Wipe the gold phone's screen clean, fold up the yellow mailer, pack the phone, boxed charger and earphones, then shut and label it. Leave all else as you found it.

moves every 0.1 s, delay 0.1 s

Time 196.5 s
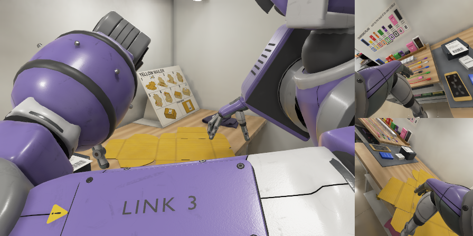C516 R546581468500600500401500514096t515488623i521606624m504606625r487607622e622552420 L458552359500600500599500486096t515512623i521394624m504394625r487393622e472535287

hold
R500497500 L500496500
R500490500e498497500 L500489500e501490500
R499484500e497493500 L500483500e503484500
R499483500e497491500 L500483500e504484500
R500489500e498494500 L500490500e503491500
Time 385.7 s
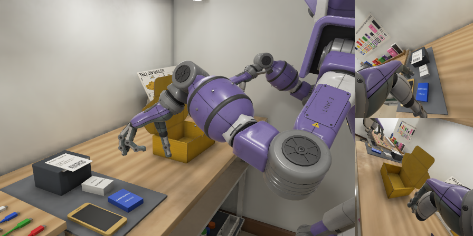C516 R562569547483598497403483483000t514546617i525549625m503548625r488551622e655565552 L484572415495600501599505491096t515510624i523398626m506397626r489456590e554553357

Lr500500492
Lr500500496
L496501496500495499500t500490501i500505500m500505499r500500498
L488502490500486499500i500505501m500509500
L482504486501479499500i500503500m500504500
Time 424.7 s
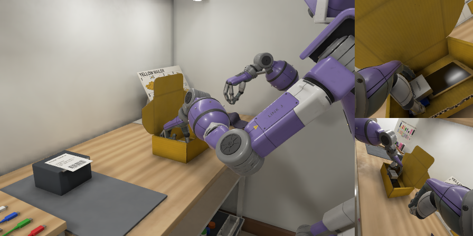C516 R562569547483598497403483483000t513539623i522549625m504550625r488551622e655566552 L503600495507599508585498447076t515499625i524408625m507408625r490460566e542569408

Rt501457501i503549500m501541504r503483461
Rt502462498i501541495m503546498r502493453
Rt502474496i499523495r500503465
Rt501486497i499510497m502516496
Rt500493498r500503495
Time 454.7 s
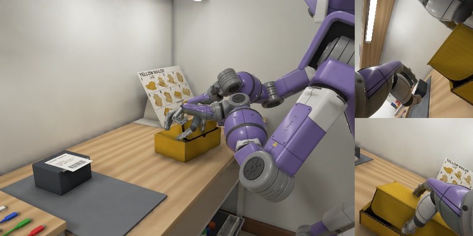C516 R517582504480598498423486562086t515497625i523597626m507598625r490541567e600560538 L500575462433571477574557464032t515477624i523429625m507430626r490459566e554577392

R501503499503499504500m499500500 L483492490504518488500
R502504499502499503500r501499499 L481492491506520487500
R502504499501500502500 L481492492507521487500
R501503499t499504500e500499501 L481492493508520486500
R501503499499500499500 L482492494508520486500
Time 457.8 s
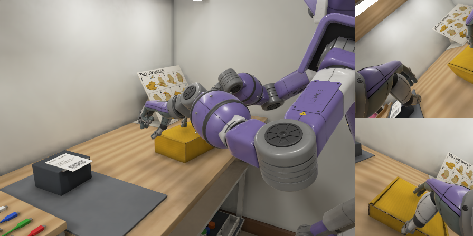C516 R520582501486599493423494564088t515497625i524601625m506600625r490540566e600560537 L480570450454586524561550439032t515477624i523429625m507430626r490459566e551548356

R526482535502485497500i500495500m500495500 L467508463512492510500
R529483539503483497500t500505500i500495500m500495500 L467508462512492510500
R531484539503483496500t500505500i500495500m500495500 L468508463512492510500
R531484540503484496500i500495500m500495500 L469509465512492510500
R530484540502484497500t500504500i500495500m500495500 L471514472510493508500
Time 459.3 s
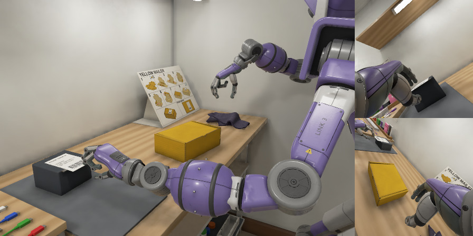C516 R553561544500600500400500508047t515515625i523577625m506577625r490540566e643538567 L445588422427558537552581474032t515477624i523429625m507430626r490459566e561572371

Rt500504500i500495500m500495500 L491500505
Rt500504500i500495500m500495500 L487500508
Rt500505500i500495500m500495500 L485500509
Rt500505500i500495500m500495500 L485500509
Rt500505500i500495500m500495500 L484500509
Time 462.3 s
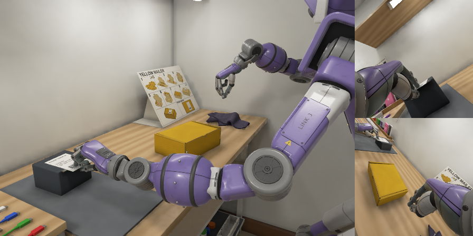C516 R553561544500600500400500508000t516546622i525551626m505548624r490541560e643538567 L435588428427558537552581474005t515465625i524445626m506445626r490459566e551569379

L499501500500500500500t501489496i498506497m500507496r500500497
Li498508497m500509496r500500497
Ri500499500 Lt501491497m499509496
Rt500498500 Lr500500497
L500500501r500499497
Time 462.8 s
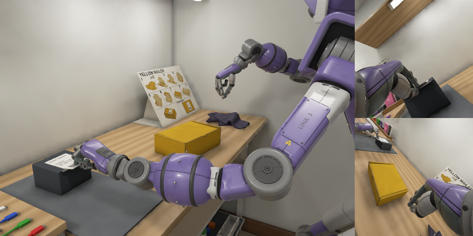C516 R553561544500600500400500508000t516545622i525551626m504549624r490541560e643538567 L435587428427558537552582474000t515459623i523446625m507445625r490459561e551569379

L498491501
L495483502r500499498
Rm501500500 L494478503t501490497m500506497r500499498
L494477503
Ri499499499 L493477504
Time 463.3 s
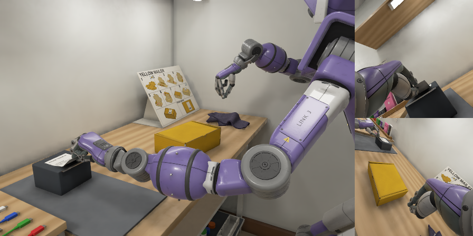C516 R553561544500600500400500508000t515543622i525551626m504550625r490541560e643538567 L434581429427558537552581474000t515459623i523447625m506447624r490458557e549566377

Rt501501500m500499500 L492473504499500499500
L494465505497500494500
Ri500499500 L500458506495501490500
L514463511494501489500
L529474518495500490500
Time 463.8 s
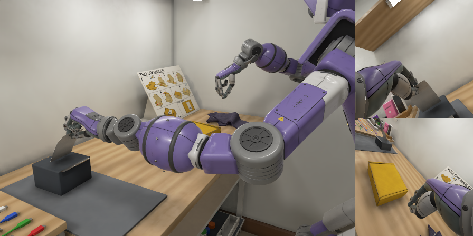C516 R553561544500600500400500508000t516544622i525551626m505550625r490541560e643538567 L431564432432565534558576471000t515458623i523447625m507447624r490458556e541550370

Ri499498499 L539486524496501492500e503483485
Rt501501500i499498499m501499499 L543494527497502495500e505493489
L545497527498501496500e505499493
L544497527498501496500
L544496528498501496500
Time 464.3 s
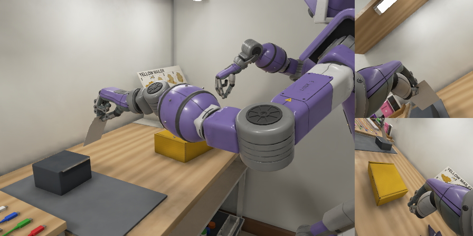C516 R553561544500600500400500508000t516543622i525551626m506550625r490541560e643538567 L452556444442576530567565465000t515458623i523447625m507447624r490458556e542542362

Rt500501500m500498499 L545497528498501496500
L544497527498501497500
L543497527498501497500
L545497528499501496500e493510517
L545497528498501496500
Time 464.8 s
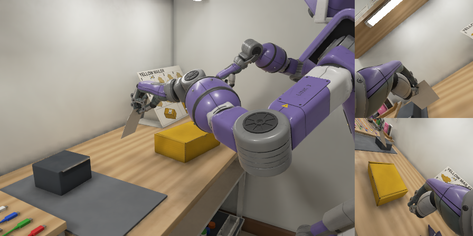C516 R553561544500600500400500508000t516543622i525551626m506550625r490541560e643538567 L476555459447580528571560462000t515458623i523447625m507447624r490458556e541546366

L543497527498501496500
L544497528498501496500
L544497528498501497500
L538497524498501497500e493512535
L522498513e495504520
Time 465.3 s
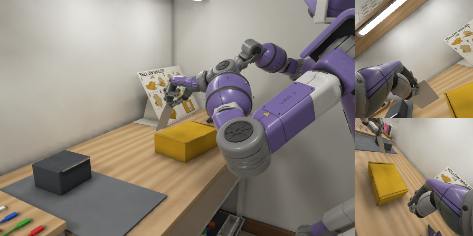C516 R553561544500600500400500508000t516543622i525551626m506550625r490541560e643538567 L500553475453584526574554459000t515458623i523447625m507447624r490458556e537555382

hold
hold
hold
R490505498500493500500 L508503518502503503500
R480509494501485499500 L516506535505506507500
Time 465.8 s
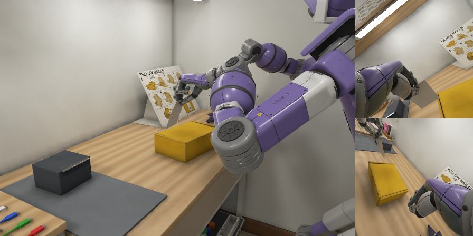C516 R553561544500600500400500508000t516543622i525551626m506550625r490541560e643538567 L506553478454585526574552458000t515458623i523447625m507447624r490458556e536556387

R475511493501482498500 L518509541506508508500
R475510493500482499500 L518508540506508509500e507516523
R476510493500482499500 L519507539506507509500e507514523
R477510493500482499500 L518508539507507508500e509515522
R476510493500482499500 L515510533507507508500e511515515
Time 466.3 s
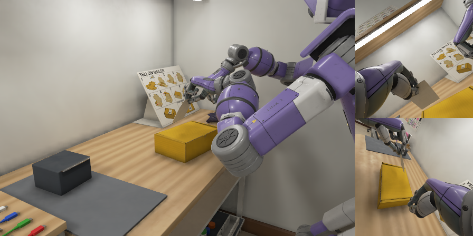C516 R541567540503600501403503476000t516543622i525551626m506550625r490541560e630542565 L515556499447575540560567456000t515458623i523447625m507447624r490458556e539565400

R476511493501482499500 L510513524507505509500e512514507
R476510493501482499500 L505518514507503509500e515514498
R478509493500483499500 L502523506507501508500e516514493
R487506496500490500500 L501516501
L501506500502500501500
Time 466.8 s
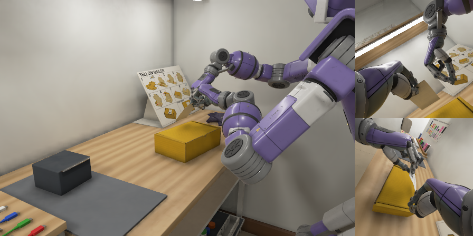C516 R528572536505600502417505445000t516543622i525551626m506550625r490541560e615543559 L519564511439560552545580461000t515458623i523447625m507447624r490458556e546573403

hold
hold
R499500499 L499507500
R498501498i499497499 L499514500500501500500
R498501498 L501516499
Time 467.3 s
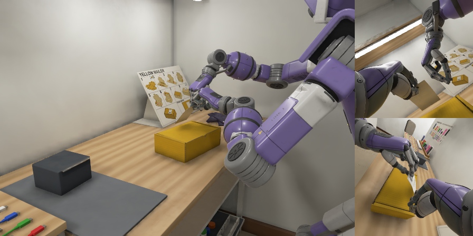C516 R527573536504600503418505443000t516543622i525551626m506550625r490541560e613543558 L519566511438558553544581462000t515458623i523447625m507447624r490458556e547574403

R498501499 L503515497
R498501499 L505515496
R499501498 L505514495
R499501498 L506513495498500498500e502501496
R498502498 L506512496495500495500e499499498
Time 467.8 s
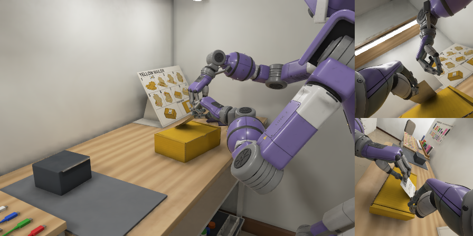C516 R526573535504600503418505443000t516543622i525551626m506550625r490541560e612543558 L521575510439558554544581462000t515458623i523447625m507447624r490458556e551577400

L505512496494500494500e499499499
R496502496 L505512496495500494500e500499498
R486506485 L503507497497500496500
R476510473 L501502499
R472513469
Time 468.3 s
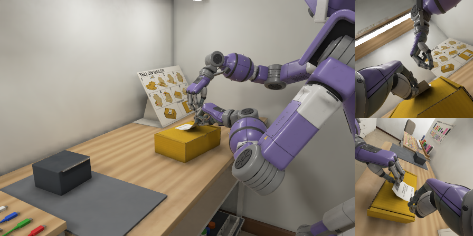C516 R523575532504600502418505443000t516543622i525551626m506550625r490541560e609544556 L524581508444567549551574456000t515458623i523447625m507447624r490458556e551576398

R474514471 L500500500
R484514480
R493514491
R498516497
R500516499
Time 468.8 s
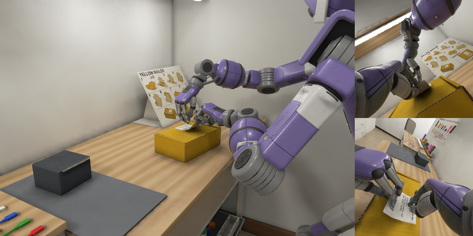C516 R512582519505600503418505443000t516543622i525551626m506550625r490541560e599547547 L524581508445567549551574456000t515458623i523447625m507447624r490458556e551576398

R501509499
Ri499499500
hold
R501504500t501501500
Lt500493498i499505498m499505498r500499500
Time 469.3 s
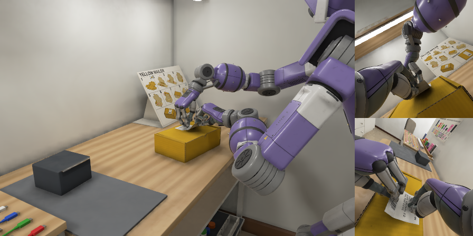C516 R512586519504600502418505443000t515543623i524549625m506550625r490541560e600548546 L524581508445567549551574456000t515459623i523447625m507447624r490458556e551576398

Lt500498499i500502499m500502499r500499500
Rt501501499i501500500 Lt500501500i500499500m500499500r500501500
Rt500501499 Lt500501500i500498500m500498500r500501500
Lt500501500i500497500m500497500
Ri500501500 Lt500502500i500497500m500497500
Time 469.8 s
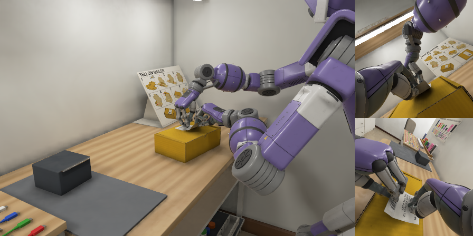C516 R512586519504600502418505443000t515542622i524549625m506549625r490541560e600548546 L524581508445567549551574456000t515460624i523447625m506447625r490458556e551576398

Lt500506500i500494500m500494500r500500501
Rm500499500 Lt500510500i500492501m500491501r500501505
Lt500510500i500493501r500501505
Lt500508499r500501506
Lt500505499i501498500r500501505
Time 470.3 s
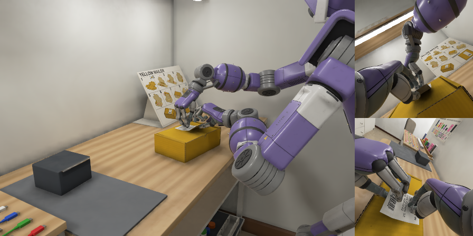C516 R512586519504600502418505443000t515542622i524550625m506549625r490541560e600549546 L524581508445567549551574456018t515471624i523438625m506437625r490459560e551576398

Lr500501504
Lt500501500
Lr500500501
L502500499t500499501
L507500494t500498501
